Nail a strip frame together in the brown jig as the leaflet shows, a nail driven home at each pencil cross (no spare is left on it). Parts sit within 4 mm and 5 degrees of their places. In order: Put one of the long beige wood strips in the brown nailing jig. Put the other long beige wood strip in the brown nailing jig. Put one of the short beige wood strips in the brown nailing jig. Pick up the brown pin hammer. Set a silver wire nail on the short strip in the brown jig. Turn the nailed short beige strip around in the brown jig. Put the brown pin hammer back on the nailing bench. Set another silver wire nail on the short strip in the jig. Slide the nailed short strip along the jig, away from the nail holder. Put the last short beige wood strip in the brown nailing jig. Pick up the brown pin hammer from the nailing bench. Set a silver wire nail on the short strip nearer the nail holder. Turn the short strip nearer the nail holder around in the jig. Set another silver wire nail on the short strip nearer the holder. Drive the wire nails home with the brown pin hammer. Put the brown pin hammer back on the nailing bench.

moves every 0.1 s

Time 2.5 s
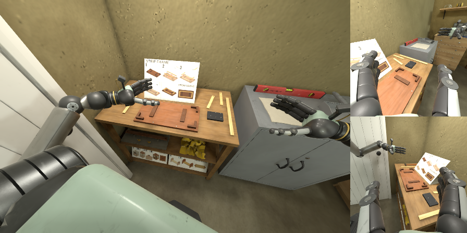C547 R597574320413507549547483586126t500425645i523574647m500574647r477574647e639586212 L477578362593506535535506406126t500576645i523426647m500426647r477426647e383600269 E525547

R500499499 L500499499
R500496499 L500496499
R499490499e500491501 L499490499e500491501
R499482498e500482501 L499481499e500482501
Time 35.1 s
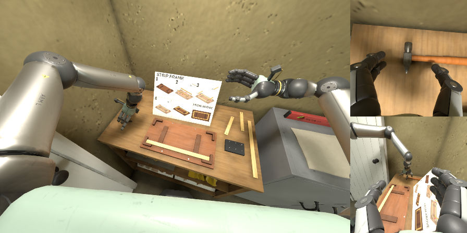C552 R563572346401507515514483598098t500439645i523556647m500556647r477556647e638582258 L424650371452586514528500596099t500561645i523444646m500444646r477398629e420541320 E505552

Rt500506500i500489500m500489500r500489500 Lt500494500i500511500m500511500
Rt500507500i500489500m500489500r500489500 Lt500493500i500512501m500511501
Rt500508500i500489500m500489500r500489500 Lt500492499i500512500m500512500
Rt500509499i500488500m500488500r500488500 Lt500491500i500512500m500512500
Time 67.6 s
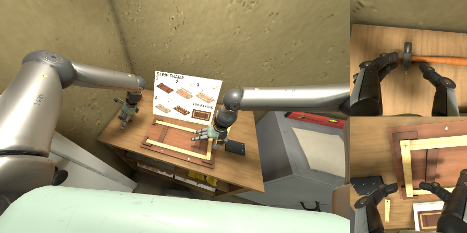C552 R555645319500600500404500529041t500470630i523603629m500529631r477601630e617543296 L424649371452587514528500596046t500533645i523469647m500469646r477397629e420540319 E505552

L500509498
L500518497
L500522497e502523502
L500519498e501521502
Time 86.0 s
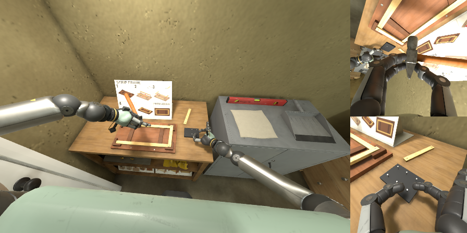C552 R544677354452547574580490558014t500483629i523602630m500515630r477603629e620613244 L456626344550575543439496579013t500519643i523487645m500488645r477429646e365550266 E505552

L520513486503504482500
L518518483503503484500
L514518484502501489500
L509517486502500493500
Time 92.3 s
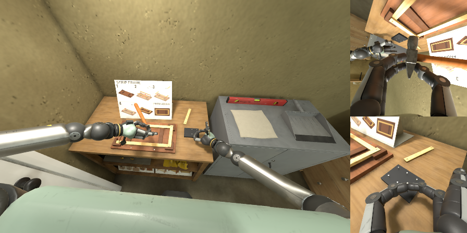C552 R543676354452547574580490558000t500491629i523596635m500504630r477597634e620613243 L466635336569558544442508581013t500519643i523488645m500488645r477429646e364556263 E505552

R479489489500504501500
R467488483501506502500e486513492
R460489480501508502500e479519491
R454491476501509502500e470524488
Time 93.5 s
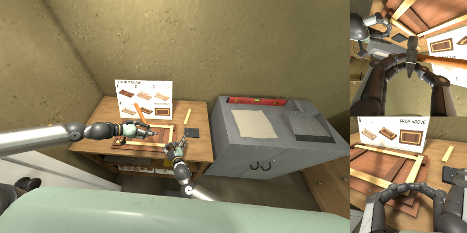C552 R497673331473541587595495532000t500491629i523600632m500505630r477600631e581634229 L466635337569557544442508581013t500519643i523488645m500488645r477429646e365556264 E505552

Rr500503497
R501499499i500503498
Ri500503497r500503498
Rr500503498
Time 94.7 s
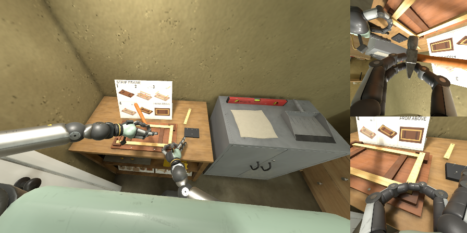C552 R496676331474540588595495530000t500492629i523604628m500505630r477604628e578634228 L466635337569558544442508581013t500519643i523488645m500488645r477429646e364556264 E505552

R502499498504500501500
R501499499507499503500i500499501
R501499499509499504500
R502499499510500504500
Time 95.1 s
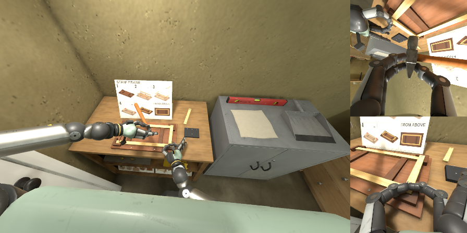C552 R496676331472531591595495531000t500492629i523604628m500505630r477604628e578634228 L466635337569558544442508581013t500519643i523488645m500488645r477429646e364556264 E505552

R502499499510500504500
R501499499511499504500
R501499498511499504500
R501500499510500503500
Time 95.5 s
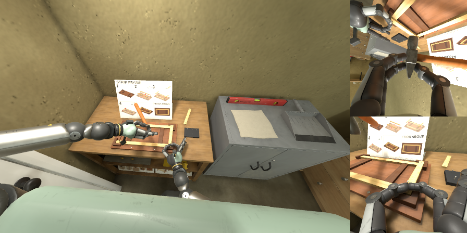C552 R496675331470515594595496531000t500492629i523604628m500505630r477604628e577635227 L466635337569558544442508581013t500519643i523488645m500488645r477429646e364556264 E505552

R501500499509500503500
R501499499508499503500r500503497
R502501499506500502500
R502502499503500501500
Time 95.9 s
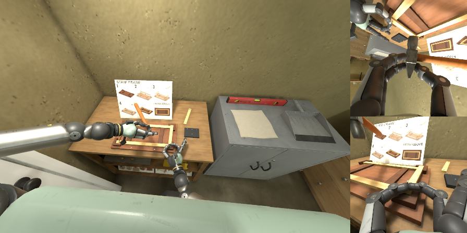C552 R497676331470503595595496531000t500492629i523604628m500505630r477605627e574635228 L466635337569558544442508581013t500519643i523488645m500488645r477429646e364556264 E505552

R501501499e499500504
Re501500504
hold
hold
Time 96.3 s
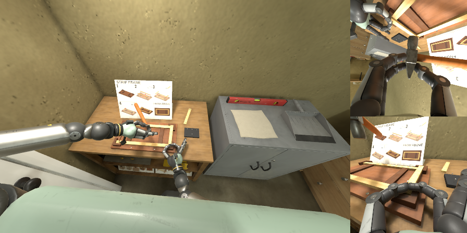C552 R497676331469503595595496531000t500492629i523604628m500505630r477606626e574635228 L466635337569558544442508581013t500519643i523488645m500488645r477429646e364556264 E505552

L510496495e502497507
L520494490501501500500e505499512
L528498483e506504514
L533506475502501500500
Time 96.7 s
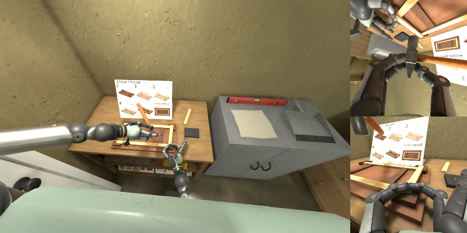C552 R497676331469503595595496531000t500492629i523604628m500505630r477606626e574635228 L473635333570557543443508582013t500519643i523488645m500488645r477429646e366556268 E505552

L533512475502499499500
L531515479503497498500
L526513487
L519509493502499499500
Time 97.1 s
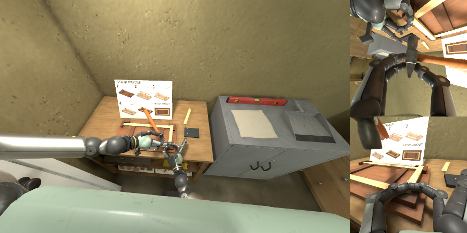C552 R497676331469503595595496531000t500492629i523604628m500505630r477606626e574635229 L486641325570554547441506580013t500519643i523487645m500488645r477429646e371564277 E505552

L510504497
hold
L500498498500500500500
hold
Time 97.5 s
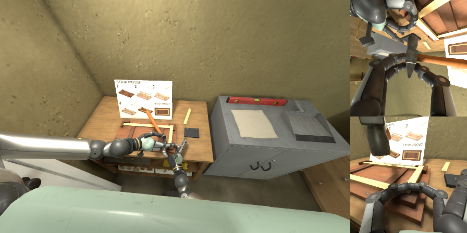C552 R496676331469503595595496531000t500492629i523604628m500505630r477606626e574635228 L489642324570554547441506580013t500519643i523487645m500488645r477429646e372566279 E505552

hold
L506507503
L511516508501500500500
L514523510501501499500
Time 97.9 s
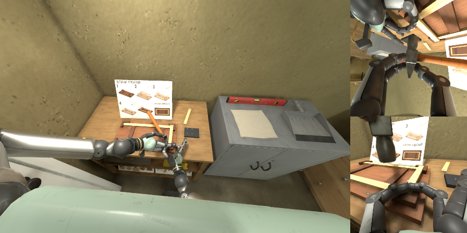C552 R497676331469503595595496531000t500492629i523604628m500505630r477606626e574635229 L491646326570553547441506580013t500519643i523487645m500488645r477429646e375568282 E505552

L514523510
L510519506
L505513502
L501509499
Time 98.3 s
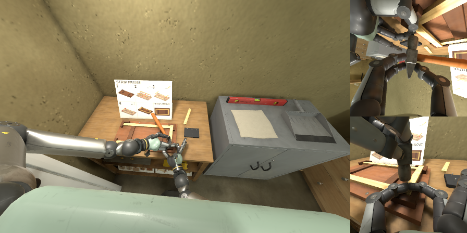C552 R496676331469503595595496531000t500492629i523604628m500505630r477606626e573635228 L495654329571553547442507581013t500519643i523487645m500488645r477429646e380574287 E505552

L499506498e503501503
hold
hold
hold
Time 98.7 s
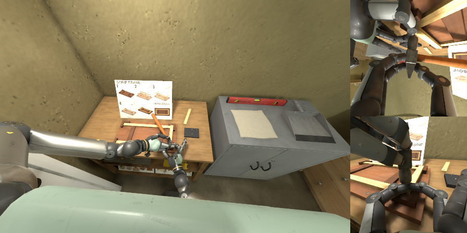C552 R496676331469503595595496531000t500492629i523604628m500505630r477606626e573635229 L495656330571552547441507581013t500519643i523487645m500488645r477429646e381575288 E505552

L503493500
L506483502
L509471504
L511464505
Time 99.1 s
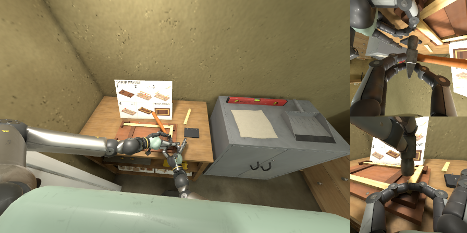C552 R496676331469503595595496531000t500492629i523604628m500505630r477606626e573635228 L496650330571553547441507581013t500519643i523487645m500488645r477429646e380572288 E505552

L511462505
L510465504e499482506
L508472503
L506480502
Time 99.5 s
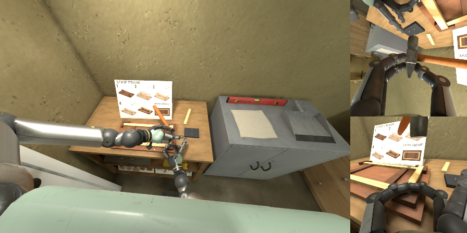C552 R496676331469503595595496531000t500492629i523604628m500505630r477606626e573635228 L500636333571553547441507581013t500519643i523487644m500488645r477429646e380565290 E505552

L504489501
hold
hold
hold
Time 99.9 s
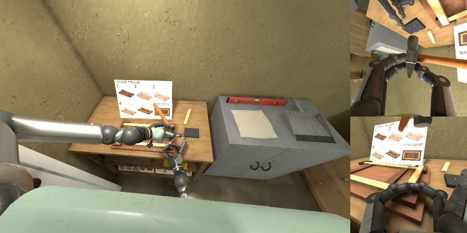C552 R496676331469503595595496531000t500492629i523604628m500505630r477606626e573635228 L501634333571553547441507581013t500519643i523487644m500488645r477429646e380564290 E505552

L487553490
L473604482e509550490
L483555487e505525495
L513446507e495475505
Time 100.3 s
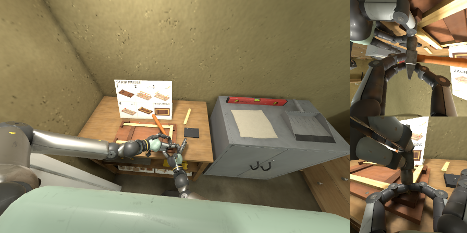C552 R497676331469503595595496531000t500492628i523604628m500506630r477606626e574635229 L495656330571552547442507581014t500519643i523487645m500488645r477429646e381575288 E505552

L522423511r500505501e495463509
L514455505e498479505
L504488499r500505501
Lr500504500
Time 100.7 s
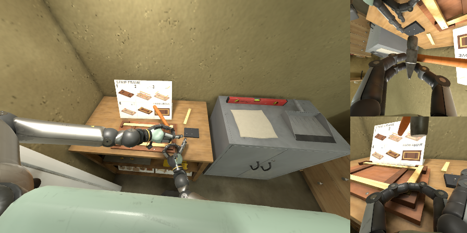C552 R496676331469503595595496531000t500492628i523604628m500506630r477606626e573635228 L500637333571553547441507581014t500519643i523487644m500488645r477434647e379566290 E505552

L500497499r500504500
L501498499r500504500
hold
L503498499
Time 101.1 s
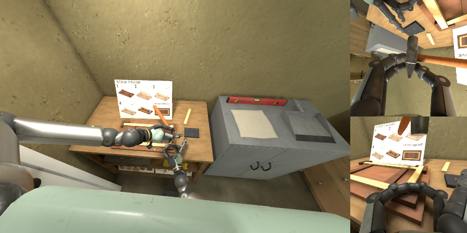C552 R496676331469503595595496531000t500492628i523604628m500506630r477606626e574635228 L500636333571553547441507581014t500519643i523487644m500488645r477438647e380566290 E505552

hold
hold
L500500499
L497510497
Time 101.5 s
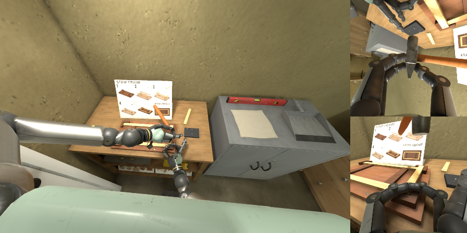C552 R496676331469503595595496531000t500492628i523604628m500506630r477606626e574635228 L500636333571553547441507581014t500519643i523487644m500488645r477438647e380566290 E505552

L495521495
L493530494
L491534493
L492529494
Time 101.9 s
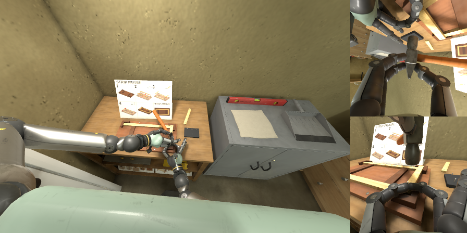C552 R496676331469503595595496531000t500492628i523604628m500506630r477606626e574635228 L497649331571553547442507581014t500519643i523487644m500488645r477438647e380572288 E505552

L495522495e504510500
L498514497e504506502
L499508497e503504501
L500503498
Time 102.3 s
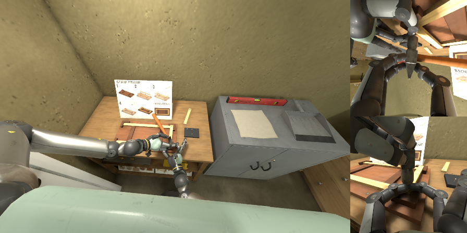C552 R496676331469503595595496531000t500492628i523604628m500506630r477606626e574635228 L496656330571552547442507581014t500519643i523487644m500488645r477438647e382575288 E505552

hold
L500500499
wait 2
L500501499
L500502499
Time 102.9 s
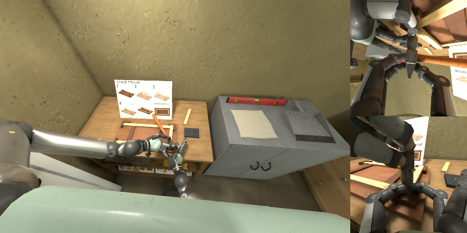C552 R496676331469503595595496531000t500492628i523604628m500506630r477606626e573635229 L495657330571552547441507581014t500519643i523487644m500488645r477438647e382575288 E505552

hold
hold
L503494500
L506484501501500500500
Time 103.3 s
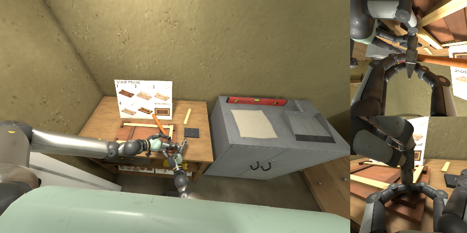C552 R496676331469503595595496531000t500492628i523604628m500506630r477606626e573635229 L496655330571553547441507581014t500519643i523487644m500488645r477438647e382575288 E505552

L509471504
L511464504502500500500
L511462504503499500500
L510466504e499486505
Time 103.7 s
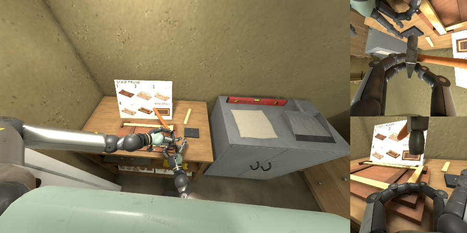C552 R496676331469503595595496531000t500492628i523604628m500506630r477606626e573635228 L500641332571551549441505580014t500519643i523487644m500488645r477438647e380571289 E505552

L508472503e500487505
L506481502501500500500e500490504
L503489501
hold
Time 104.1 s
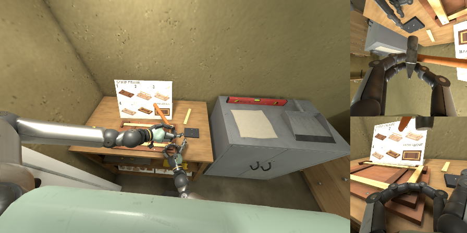C552 R496676331469503595595496531000t500492628i523604628m500506630r477606626e573635228 L501635333571550550441504580014t500519643i523487644m500488645r477438647e380566290 E505552

hold
hold
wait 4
Rt500497500i500499501m500504500r500497503 L500499498
Rt500493501m500508500
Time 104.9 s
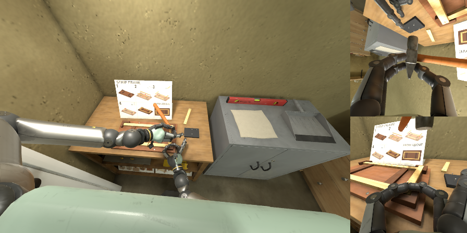C552 R496676331469503595595496531000t500491628i523603629m500507630r477605627e573635228 L501635333571550550441504580014t500519643i523487644m500488645r477438647e380566290 E505552

Rt500490501m500510500
Rt500492500
Rt500495500
L501499499
hold
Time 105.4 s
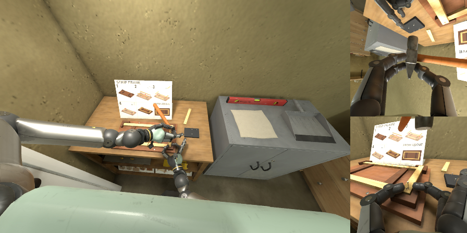C552 R496676331469503595595496531015t500483629i523603629m500515630r477603629e573635228 L501635333571550550441504580014t500519643i523487644m500488645r477438647e380567290 E505552

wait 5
R501499499
hold
hold
R503499493
R505498487
R506497482
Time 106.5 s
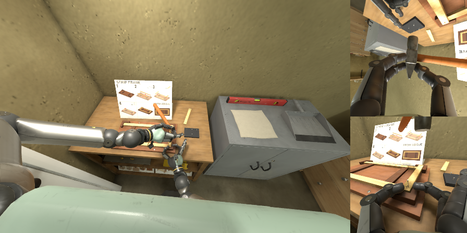C552 R497676329469503595595496531015t500482629i523603629m500516630r477603629e575635226 L501635333571550550441504580014t500519643i523487644m500488645r477438647e380567290 E505552

R507496480
R508495478
R507495479
R505497487
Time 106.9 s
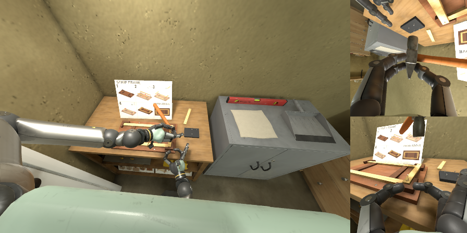C552 R500674320469503595595496531015t500482629i523603629m500516630r477603629e579634221 L501635333571550550441504580014t500519643i523487644m500488645r477438647e380567290 E505552

hold
hold
hold
hold
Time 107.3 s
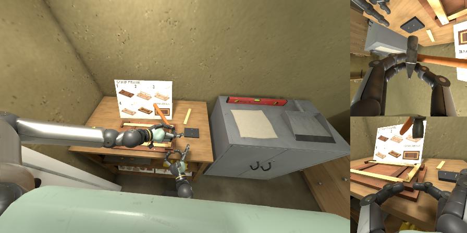C552 R500674319469503595595496531015t500482629i523603629m500516630r477603629e580634220 L501635333571550550441504580014t500519643i523487644m500488645r477438647e380567290 E505552

hold
L500498497
hold
hold
hold
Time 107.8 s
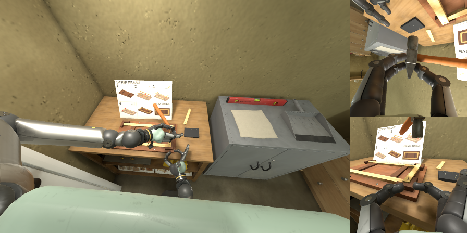C552 R500674319469503595595496531015t500482629i523603629m500516630r477603629e580634220 L501635333571550550441504580014t500519643i523487644m500488645r477438647e380567290 E505552

L486553491
L473604483e511550490
R500499499 L484554487e506525495
L513448506e494477504
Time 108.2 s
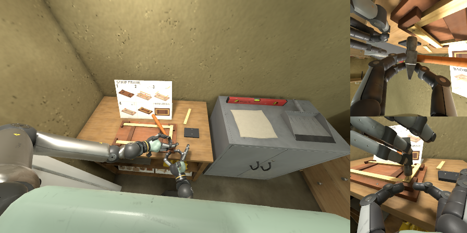C552 R501674319469503595595496531015t500482629i523603629m500516630r477603629e580634220 L495657330571549550441504580014t500519643i523487644m500488645r477438647e382577288 E505552

L518440508r500504500e494473506
L498517497e503508500
L480576485e510535494
L495511495e501506498
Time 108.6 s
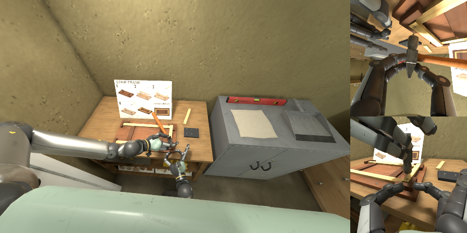C552 R500674319469503595595496531015t500482629i523603629m500516630r477603629e579634220 L495657330571549550441505580013t500519643i523487644m500488645r477442647e381578288 E505552

L516430508500500501500e492466506
L512464507e498484505
L488557490e508527496
L484561487
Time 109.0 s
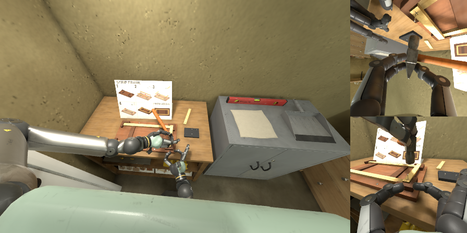C552 R500674319469503595595496531015t500482629i523603629m500516630r477603629e579634220 L496655331571550549441505580013t500519643i523488644m500488645r477442647e381576288 E505552

L507465502
L517434508e493468507
L503497501e502499503
L482576486e511535495
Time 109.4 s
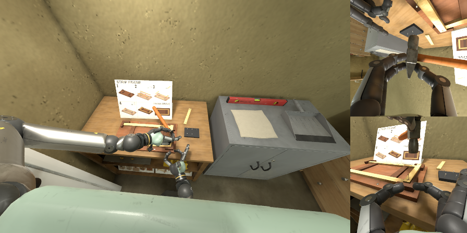C552 R500674319469503595595496531015t500482629i523603629m500516630r477603629e580634220 L498647332571550550441504580013t500519643i523488644m500488645r477442647e381572289 E505552

L492528492e503513497
L515436507e492469505
L521428512
L512464504
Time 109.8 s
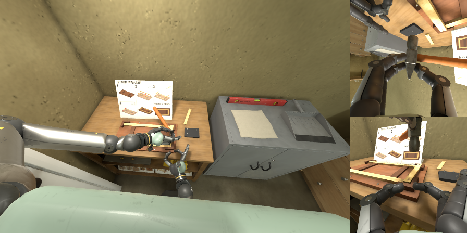C552 R501674319469503595595496531015t500482629i523603629m500516630r477603629e580634220 L500640333571550550441504580014t500519643i523487644m500488645r477442647e381569289 E505552

L503492499
hold
L498497499
L490494500
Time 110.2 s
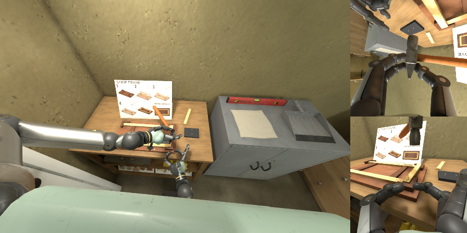C552 R500674319469503595595496531015t500482629i523603629m500516630r477603629e580634220 L500638333571550550441504580014t500519643i523487644m500488645r477442647e380568289 E505552

L479490502500500500500
L465487505500500499500
L455487508499501499500
L449489510
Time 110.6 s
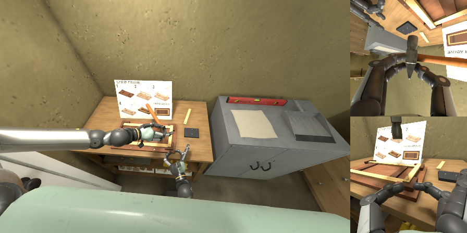C552 R500674319469503595595496531015t500482629i523603629m500516630r477603629e580634220 L486634335572550549441506581013t500519643i523487644m500488645r477442647e370561277 E505552

L449492510
L450495511501501500500
L453497511
L463500510
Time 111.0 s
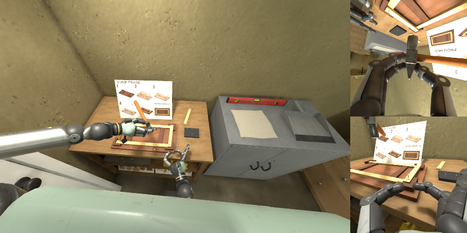C552 R501674319469503595595496531015t500482629i523603629m500516630r477603629e580634220 L464632340573549548442506581013t500519643i523487644m500488645r477442647e364556261 E505552

L474502507
L487502503
hold
hold
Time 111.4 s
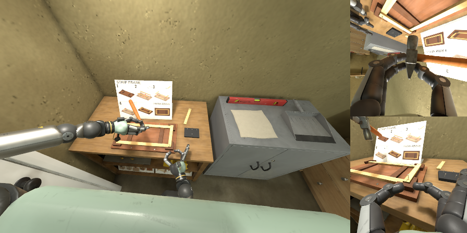C552 R501674319469503595595496531015t500482629i523603629m500516630r477603629e580634220 L456633342573550548442506581013t500519643i523487644m500488645r477442647e363555258 E505552

hold
hold
R501489503499499500500t500499500m500501500
R501478509498496500500t500496500m500505500e521497511
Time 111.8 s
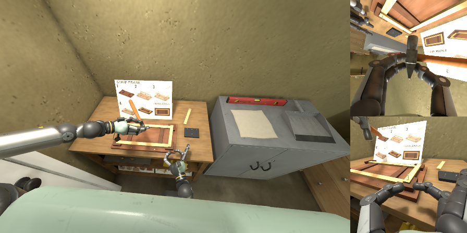C552 R501673320469504595595496531016t500482629i523603629m500516630r477603629e581633220 L457633342572550548442506581013t500519643i523487644m500488645r477442647e363555258 E505552

R501478519496491499500t500492500m500508500e533494524 L501498499
R502484528493486497500t500493500
R503486532493483496500
R503486530493483496500
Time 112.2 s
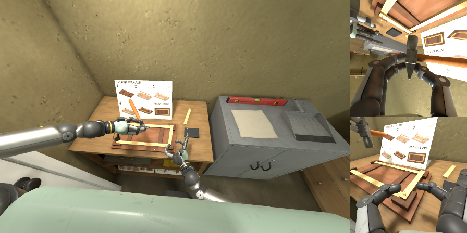C552 R500665330453512587588496548029t500476629i523603629m500523631r477603629e596629233 L457633342572550548442506581013t500519643i523487644m500488645r477442647e363555258 E505552

R504487528494483495500
R504488525495482494500
R505490522495482493500
R505490520496483492500
